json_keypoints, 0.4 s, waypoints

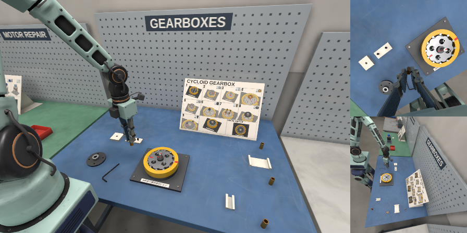R 372 -46 139, 1 0 -100, -33 -95 -1, 14. Base. Camera -81 -398 584, 80 25 -54, 28 -96 -3
{"arm": {"points": [371.3, -46.8, 259.1, 377.6, -30.5, 139.2, 366.6, -62.3, 139.0]}, "base": [0.0, 0.0, 0.000]}

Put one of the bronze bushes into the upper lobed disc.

{"arm": {"points": [377.8, -144.8, 280.5, 386.3, -133.8, 160.6, 371.1, -156.3, 160.5]}, "base": [-0.1, -0.1, 0.000]}
